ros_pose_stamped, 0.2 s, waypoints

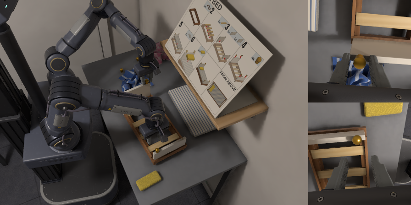R 446 -287 953, 0 0 -100, -95 -31 0, 38. L 477 53 932, 0 0 -100, -95 -31 0, 31. Base. Camera 320 -866 2019, 12 58 -81, 98 -20 1
right_pose: {position: {x: 0.4463, y: -0.2865, z: 0.9529}, orientation: {x: -0.809, y: 0.588, z: -0.001, w: 0.001}}
right_gripper: {position: 0.0376}
left_pose: {position: {x: 0.4775, y: 0.0534, z: 0.9321}, orientation: {x: 0.809, y: -0.588, z: 0.002, w: 0.000}}
left_gripper: {position: 0.0312}
base: {forward: 0.0000, left: 0.0000, turn_left: 0.000}

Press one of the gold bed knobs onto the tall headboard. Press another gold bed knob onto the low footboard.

right_pose: {position: {x: 0.4465, y: -0.2865, z: 0.9526}, orientation: {x: -0.809, y: 0.588, z: -0.001, w: 0.001}}
left_pose: {position: {x: 0.4775, y: 0.0532, z: 0.9321}, orientation: {x: 0.809, y: -0.588, z: 0.000, w: 0.001}}
left_gripper: {position: 0.0375}
base: {forward: -0.0001, left: 0.0001, turn_left: 0.000}
